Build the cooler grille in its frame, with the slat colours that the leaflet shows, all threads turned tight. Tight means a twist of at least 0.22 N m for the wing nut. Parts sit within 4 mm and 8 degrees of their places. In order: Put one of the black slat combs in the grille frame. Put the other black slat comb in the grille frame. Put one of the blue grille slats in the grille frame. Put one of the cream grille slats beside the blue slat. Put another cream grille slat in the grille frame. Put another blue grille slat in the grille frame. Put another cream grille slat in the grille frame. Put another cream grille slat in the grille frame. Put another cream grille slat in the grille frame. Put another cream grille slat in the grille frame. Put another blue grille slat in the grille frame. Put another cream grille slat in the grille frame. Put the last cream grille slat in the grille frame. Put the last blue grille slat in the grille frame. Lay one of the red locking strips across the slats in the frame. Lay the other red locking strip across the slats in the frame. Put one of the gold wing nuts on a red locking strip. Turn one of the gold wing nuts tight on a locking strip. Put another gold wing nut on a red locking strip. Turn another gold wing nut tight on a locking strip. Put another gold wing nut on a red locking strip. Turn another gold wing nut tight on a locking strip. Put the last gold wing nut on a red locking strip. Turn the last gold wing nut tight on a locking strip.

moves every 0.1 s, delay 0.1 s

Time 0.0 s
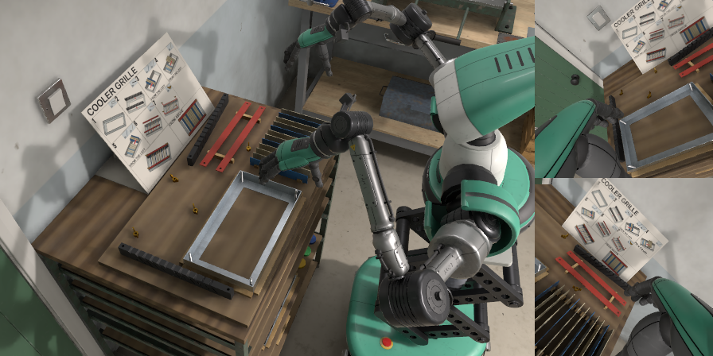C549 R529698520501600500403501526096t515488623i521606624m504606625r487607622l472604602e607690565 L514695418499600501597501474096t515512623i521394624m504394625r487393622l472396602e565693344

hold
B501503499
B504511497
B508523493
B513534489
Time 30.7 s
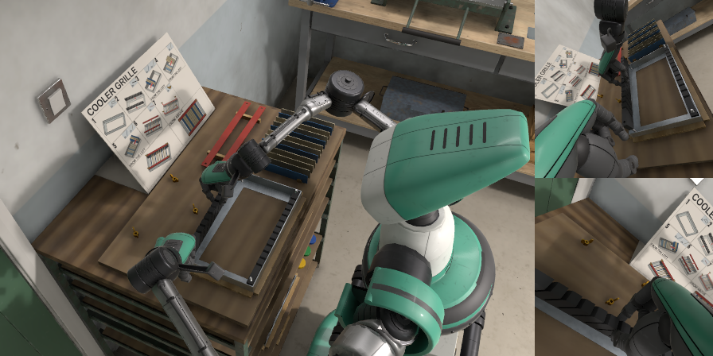C549 R467746442500600499408501540004t515533624i516558626m507545563r490543556l478542551e550699494 L459721376502600506492506400012t515472624i515434626m507456574r490460566l479461560e505702291

R501499500501501500500
R501498500502502500500
R501497499503503500500
R500496499503504500500
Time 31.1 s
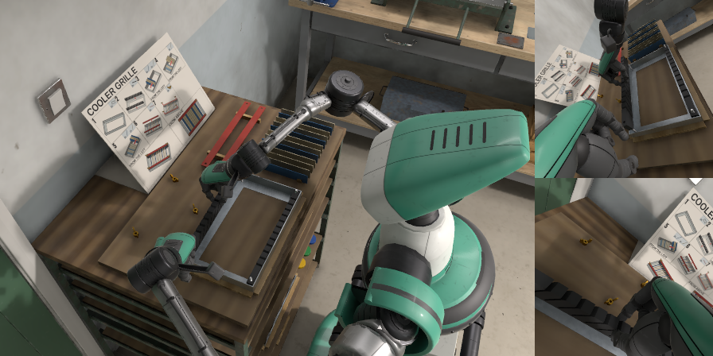C549 R467746442500600500409500541004t515533624i516558626m507545563r490543556l478542551e549698493 L459721376502600506492506400012t515472624i515434626m507456574r490460566l479461560e505702291

R501497499503504500500
R501497500503504500500
hold
R500499500501501500500
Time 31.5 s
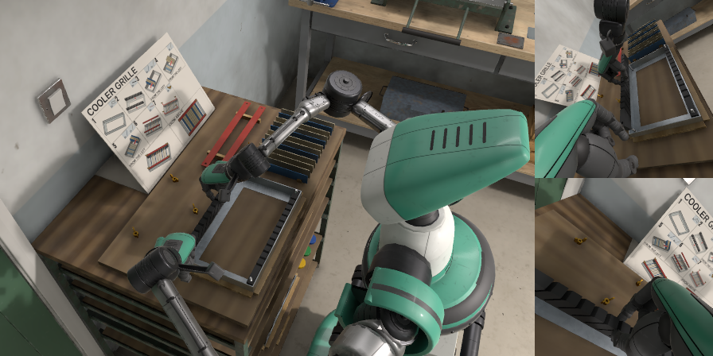C549 R467744442500600505412498547004t515533624i516558626m507545563r490543556l478542551e548697491 L459721376502600506492506400012t515472624i515434626m507456574r490460566l479461560e505702291

hold
hold
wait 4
R501500499501500500500
R501501499
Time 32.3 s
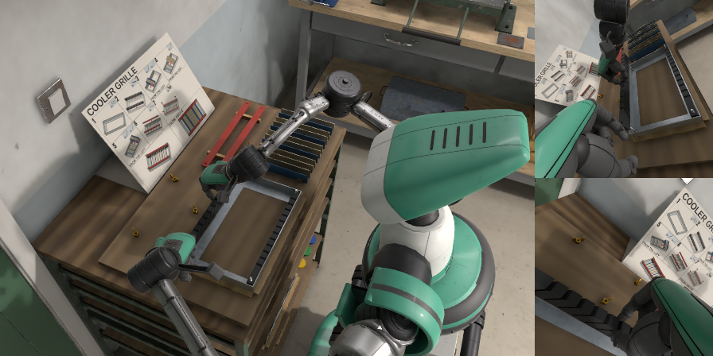C549 R467745442501600506412498547004t515533624i516558626m507545563r490543556l478542551e547697490 L459721376502600506492506400012t515472624i515434626m507456574r490460566l479461560e505702291

R501502499
R501502500
R500502500
R500502500
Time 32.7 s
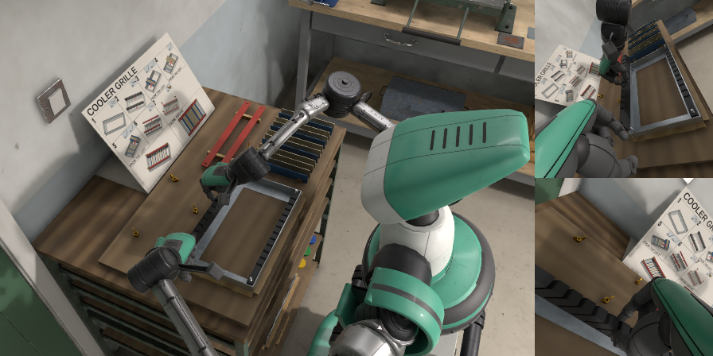C549 R468746442501600506412497547004t515533624i516558626m507545563r490543556l478542551e547697490 L459721376502600506492506400012t515472624i515434626m507456574r490460566l479461560e505702291

R500502500
R501502500
R501502500
hold
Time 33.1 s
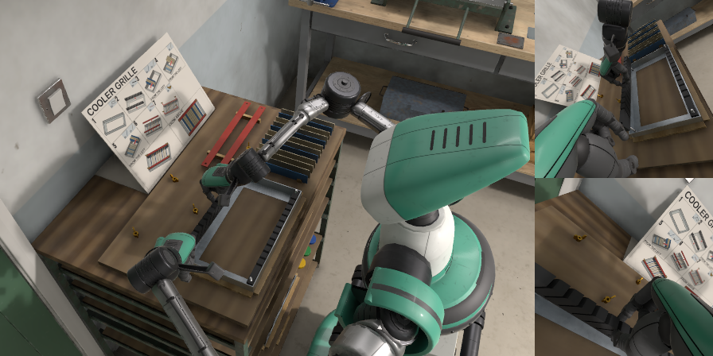C549 R468747442501600506412497547004t515533624i516558626m507545563r490543556l478542551e547698490 L459721376502600506492506400012t515472624i515434626m507456574r490460566l479461560e505702291

hold
R500499500
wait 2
R501497500501500500500
R501496500
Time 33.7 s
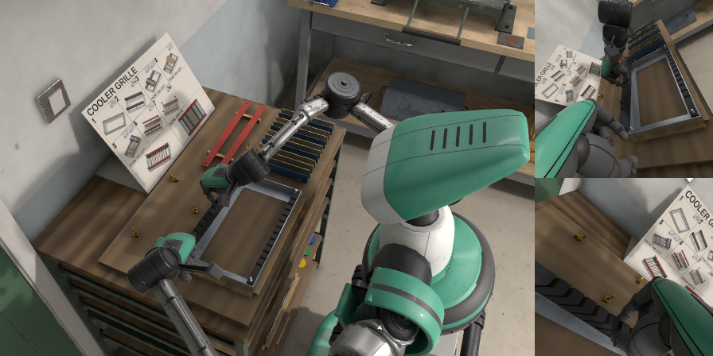C549 R468747442501600507412497547004t515533624i516558626m507545563r490543556l478542551e547698490 L459721376502600506492506400012t515472624i515434626m507456574r490460566l479461560e505702291

R501495499501500501500
R501495499
hold
hold
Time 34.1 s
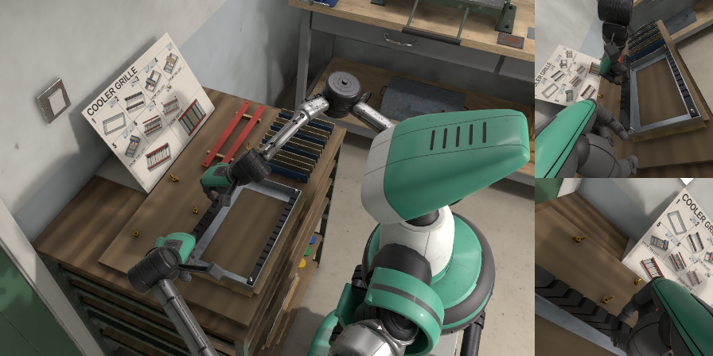C549 R468745442500600508412496547004t515533624i516558626m507545563r490543556l478542551e547697490 L459721376502600506492506400012t515472624i515434626m507456574r490460566l479461560e505702291

R500499500
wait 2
R500499500500499500500
R500499501499498500500
R499499501498497501500
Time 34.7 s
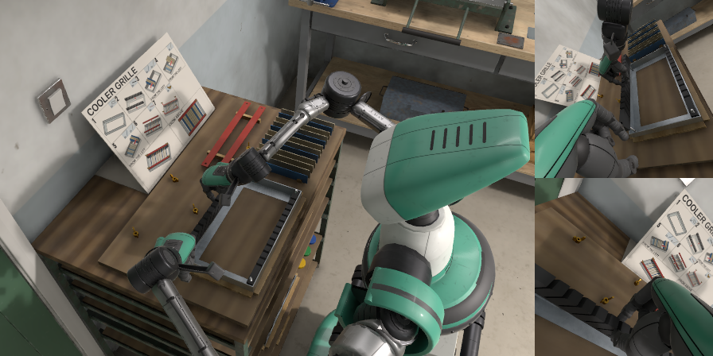C549 R468745442500600507411496546004t515533624i516558626m507545563r490543556l478542551e547697491 L459721376502600506492506400012t515472624i515434626m507456574r490460566l479461560e505702291

R499499502497496501500
Rt503519493i503480492
hold
hold
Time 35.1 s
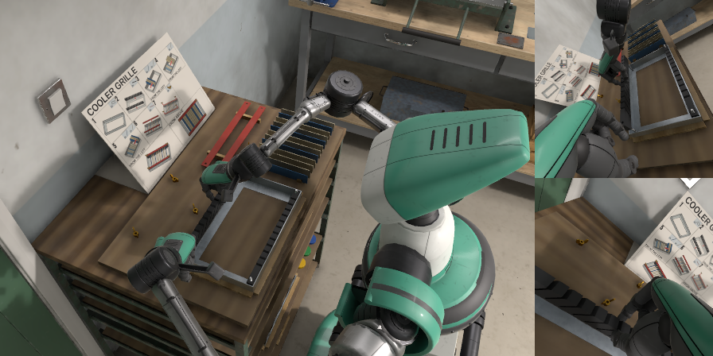C549 R467745442499600504410497543004t515533624i516558626m507545563r490543556l478542551e549698492 L459721376502600506492506400012t515472624i515434626m507456574r490460566l479461560e505702291

hold
hold
R500498500501501499500
R500498499502502498500
R501498498503502498500
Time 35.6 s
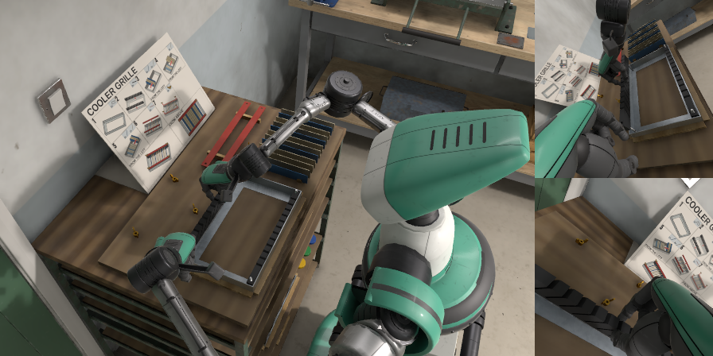C549 R467745442500600505410497543004t515533624i516558626m507545563r490543556l478542551e548698492 L459721376502600506492506400012t515472624i515434626m507456574r490460566l479461560e505702291

R501499498502502499500
R501499499502501499500
R501501500501501499500
R500502500
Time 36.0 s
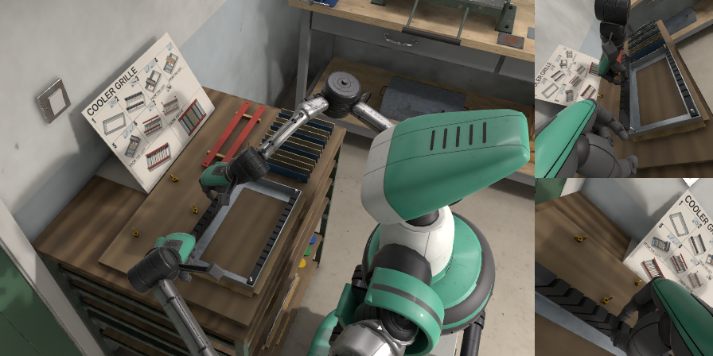C549 R467745442502600508411498545004t515533624i516558626m507545563r490543556l478542551e547697490 L459721376502600506492506400012t515472624i515434626m507456574r490460566l479461560e505702291

R500503500
R500503500
R501503500
R501502500e500497499
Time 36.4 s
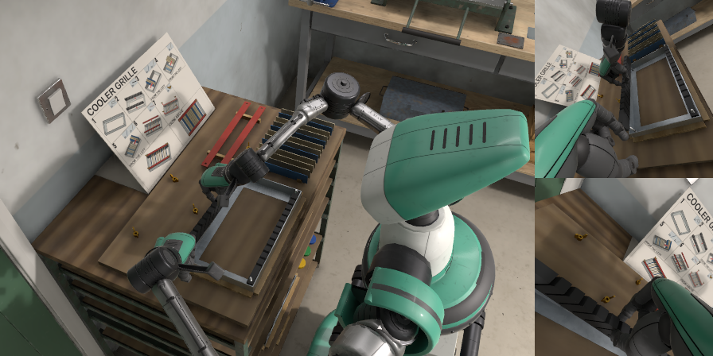C549 R467747442502600508411498546004t515533624i516558626m507545563r490543556l478542551e547697490 L459721376502600506492506400012t515472624i515434626m507456574r490460566l479461560e505702291

hold
hold
hold
hold
R500498499502500500500
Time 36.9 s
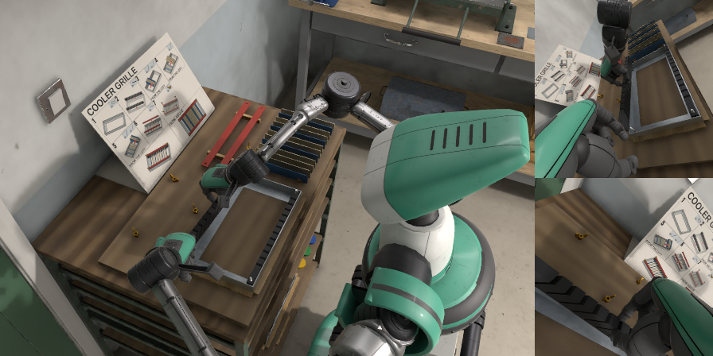C549 R468747442502600508411498546004t516533624i516558626m507545563r490543556l478542551e547697490 L459721376502600506492506400012t515472624i515434626m507456574r490460566l479461560e505702291

R500496498503500499500
R500494497504500498500
R500492497505500498500
R500493498505500498500
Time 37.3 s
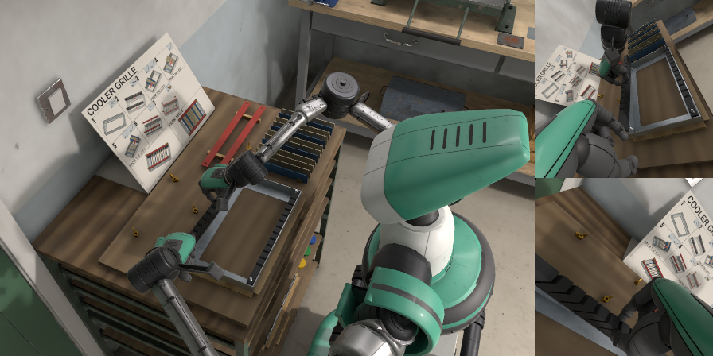C549 R467746441504599512411498546004t516533624i516558626m507545563r490543556l478542551e546696488 L459721376502600506492506400012t515472624i515434626m507456574r490460566l479461560e505702291

R500495498504500499500
hold
hold
hold
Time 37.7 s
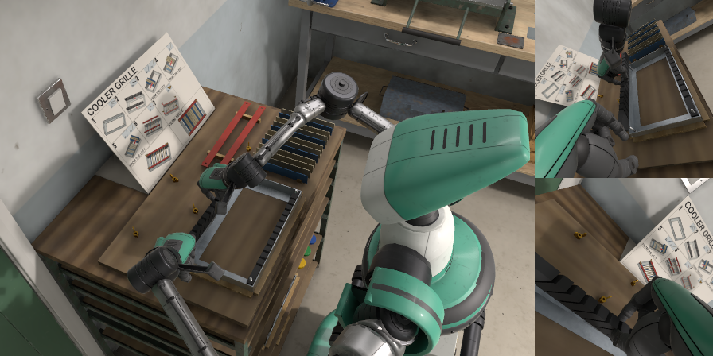C549 R467744441505598517411497545004t516533624i516558626m507545563r490543556l478542551e544694485 L459721376502600506492506400012t515472624i515434626m507456574r490460566l479461560e505702291

R500499500
hold
R500499501501499499500
R501500501501498499500
R502500502501498499500
R502501502500498499500
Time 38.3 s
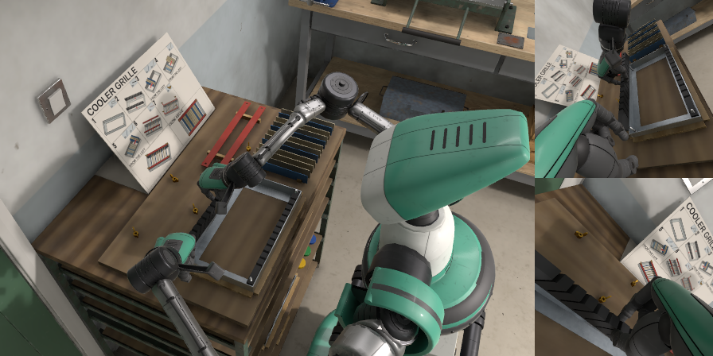C549 R468744441505598518410497544004t516533624i516558626m507545563r490543556l478542551e544694486 L459721376502600506492506400012t515472624i515434626m507456574r490460566l479461560e505702291

R501502502500498500500
R501503501500499500500
R501503500
R500503499
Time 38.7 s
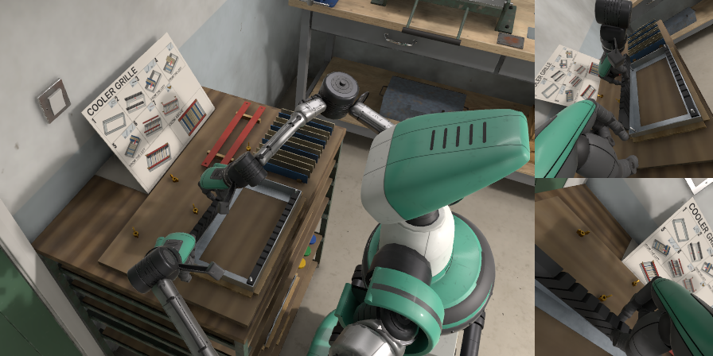C549 R468745442505598518409497542004t516533624i516558626m507545563r490543556l478542551e545695487 L459721376502600506492506400012t515472624i515434626m507456574r490460566l479461560e505702291

R500502499
R500502500
hold
Rt501519493
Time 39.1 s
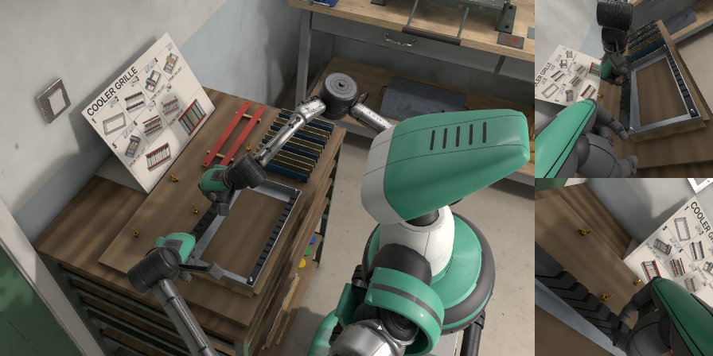C549 R468747442506598518409497542004t516533624i516558626m507545563r490543556l478542551e545695487 L459721376502600506492506400012t515472624i515434626m507456574r490460566l479461560e505702291

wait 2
R500498500501500500500
R500496499502500499500
R500495498504500498500
R500494497504500498500
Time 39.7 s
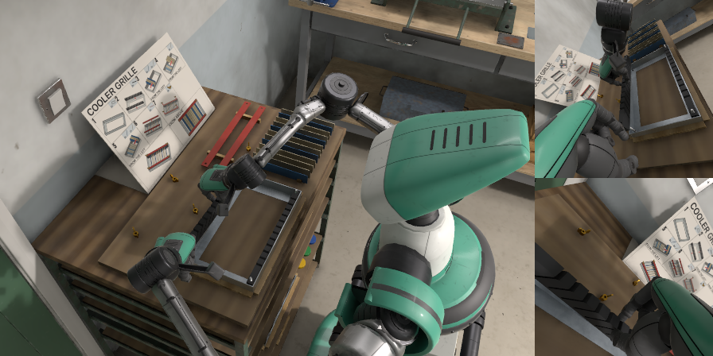C549 R468746442506598519409497542004t516533624i516558626m507545563r490543556l478542551e544695486 L459721376502600506492506400012t515472624i515434626m507456574r490460566l479461560e505702291

R500495498504500498500
R499495499503500499500
R500497499
hold
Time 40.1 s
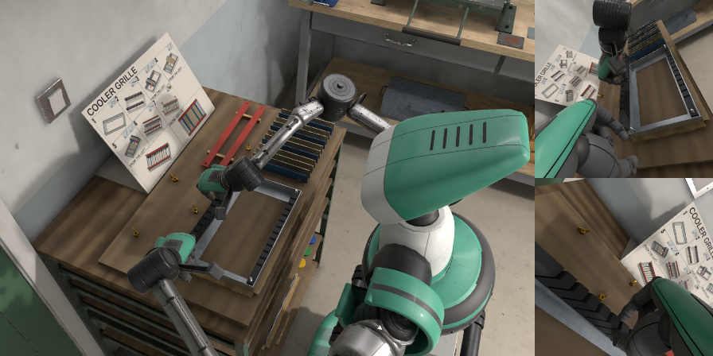C549 R467744441508597524409497542004t516533624i516558626m507545563r490543556l478542551e543694483 L459721376502600506492506400012t515472624i515434626m507456574r490460566l479461560e505702291

hold
hold
hold
R500500500
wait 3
R501500500
R501500500501499499500t500519493
R500501500
R500501500
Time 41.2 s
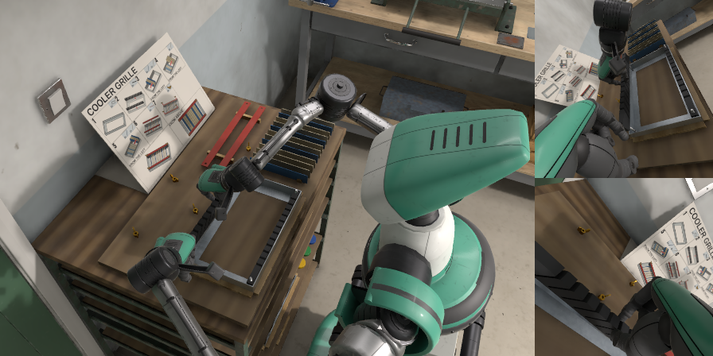C549 R468745441508597525409497542004t516533624i516558626m507545563r490543556l478542551e543694483 L459721376502600506492506400012t515472624i515434626m507456574r490460566l479461560e505702291

R500502500500499500500
R501502500
R501503500
R501503501
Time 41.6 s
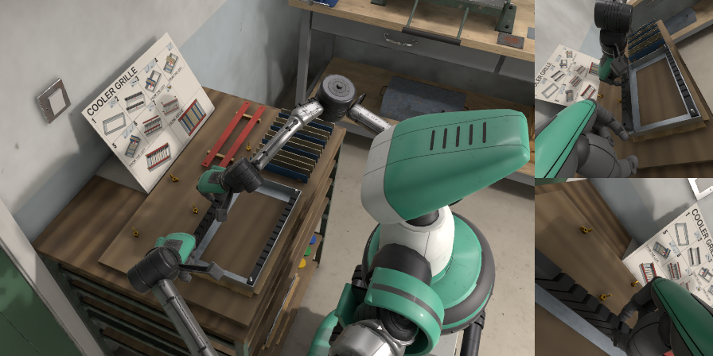C549 R467746441508597525409498541003t515533624i516558626m507545563r490543556l478542551e543694483 L459721376502600506492506400012t515472624i515434626m507456574r490460566l479461560e505702291

R500502501
R500502500
hold
hold
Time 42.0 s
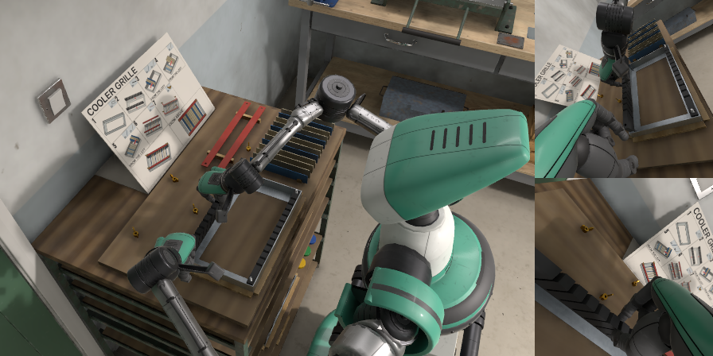C549 R467747441509596525409498541003t515533624i516558626m507545563r490543556l478542551e542695483 L459721376502600506492506400012t515472624i515434626m507456574r490460566l479461560e505702291

hold
R501498500
R501497501
R501494501499500501500
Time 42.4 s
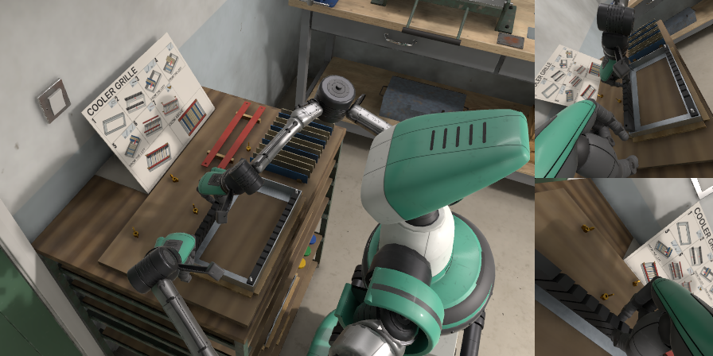C549 R467747441509596525409498541003t515533624i516558626m507545563r490543556l478542551e542695483 L459721376502600506492506400012t515472624i515434626m507456574r490460566l479461560e505702291

R501493501
R502493501499500501500
R502495501500500501500
hold
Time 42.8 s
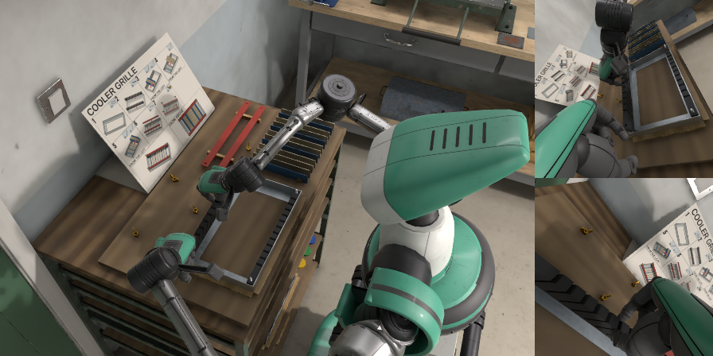C549 R468745441507597523409497540004t516533624i516558626m507545563r490543556l478542551e543694484 L459721376502600506492506400012t515472624i515434626m507456574r490460566l479461560e505702291

R500497502
hold
hold
hold
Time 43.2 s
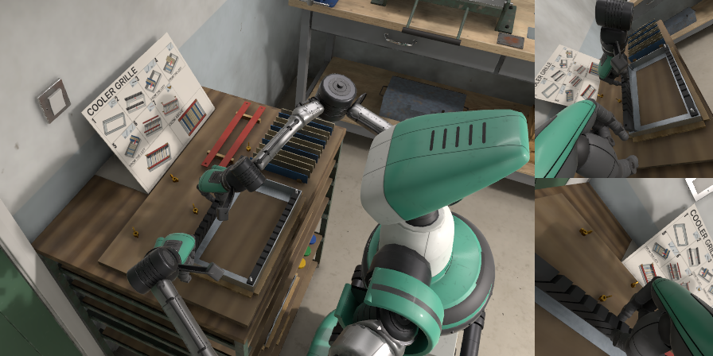C549 R467745441507597524409497540004t516533624i516558626m507545563r490543556l478542551e543694484 L459721376502600506492506400012t515472624i515434626m507456574r490460566l479461560e505702291

R501497502499501501500
R501498503
R501498504498501501500e504497504
R501498505497502501500
R501498505497502501500
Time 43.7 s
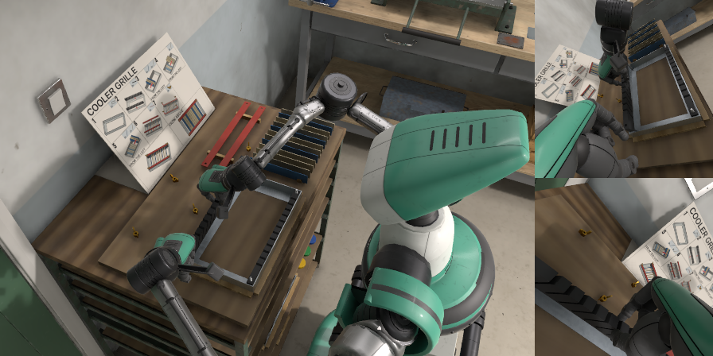C549 R467745441506598521409497541004t516533624i516558626m507545563r490543556l478542551e544694485 L459721376502600506492506400012t515472624i515434626m507456574r490460566l479461560e505702291

R501499505498501500500
R501500504
R501501504
R501502503500501500500
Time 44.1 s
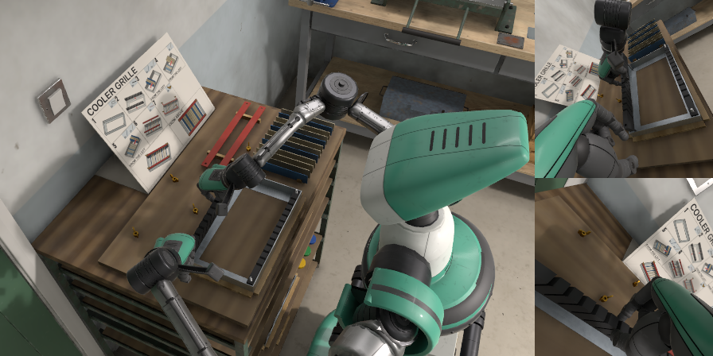C549 R467746441506598519409498542004t516533624i516558626m507545563r490543556l478542551e544695486 L459721376502600506492506400012t515472624i515434626m507456574r490460566l479461560e505702291

R501502503
R501502503
hold
R501500502
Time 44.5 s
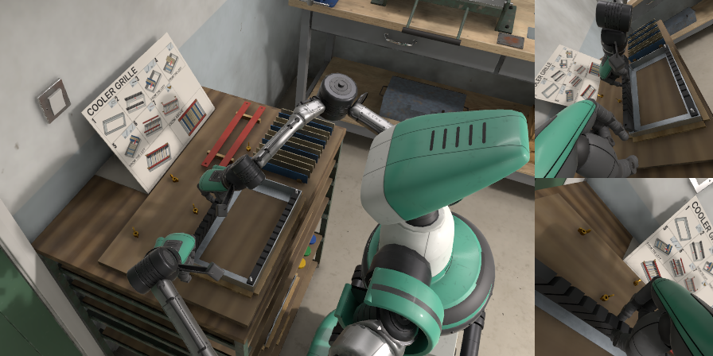C549 R467747442506598518410498543004t516533624i516558626m507545563r490543556l478542551e544695486 L459721376502600506492506400012t515472624i515434626m507456574r490460566l479461560e505702291

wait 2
R501497502
R501496501
R501494501500500501500
R502493501
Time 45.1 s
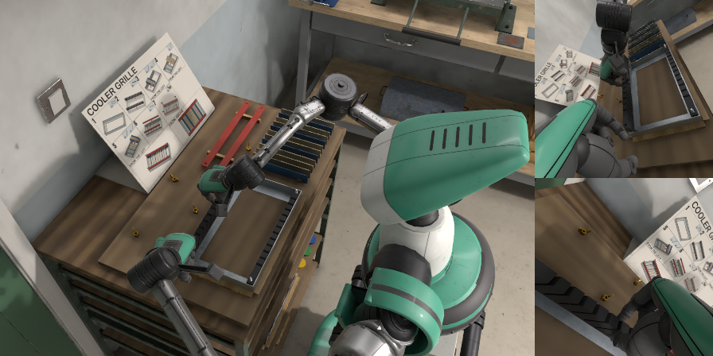C549 R467747441506598518410498543004t516533624i516558626m507545563r490543556l478542551e544695486 L459721376502600506492506400012t515472624i515434626m507456574r490460566l479461560e505702291

R502493501501500501500
R501494501
hold
hold
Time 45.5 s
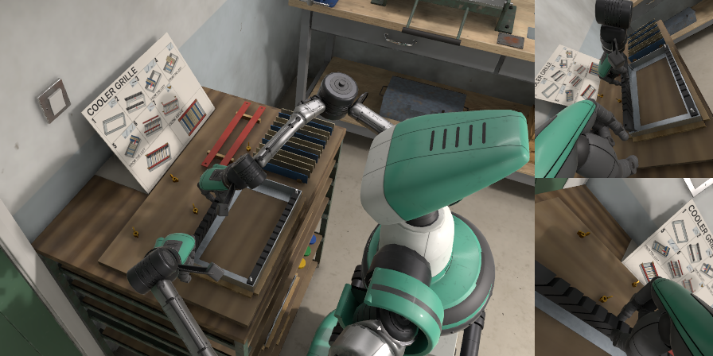C549 R467745441505598519409497542004t516533624i516558626m507545563r490543556l478542551e544694486 L459721376502600506492506400012t515472624i515434626m507456574r490460566l479461560e505702291

hold
R502497503499501501500
hold
R502498503498501501500
R503498504498502501500
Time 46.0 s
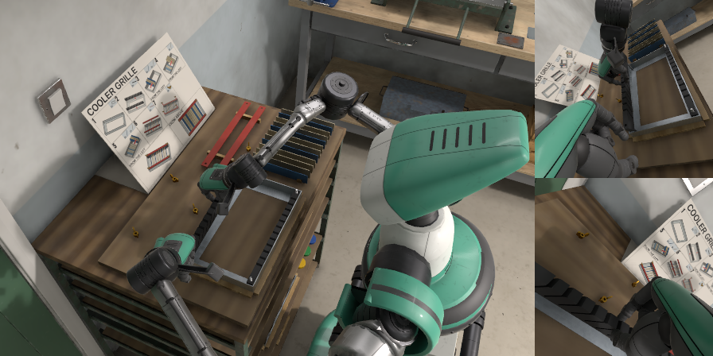C549 R467745441505598518410496543004t516533624i516558626m507545563r490543556l478542551e545694486 L459721376502600506492506400012t515472624i515434626m507456574r490460566l479461560e505702291

R503499504498502501500
R502499504498502501500
R502500504
R502501504
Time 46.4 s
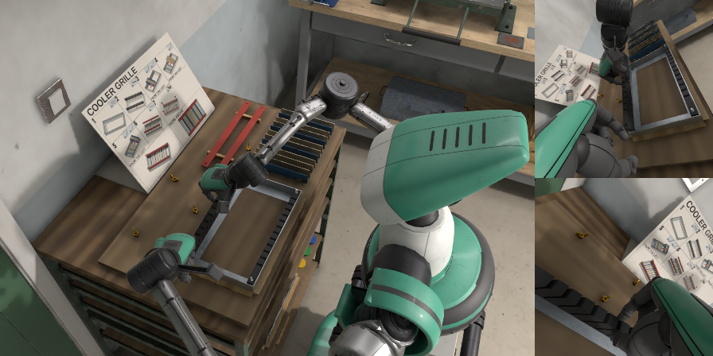C549 R468745441504599515411497545004t516533624i516558626m507545563r490543556l478542551e545695487 L459721376502600506492506400012t515472624i515434626m507456574r490460566l479461560e505702291

R501502504
R501502503
R501501503
R501501503
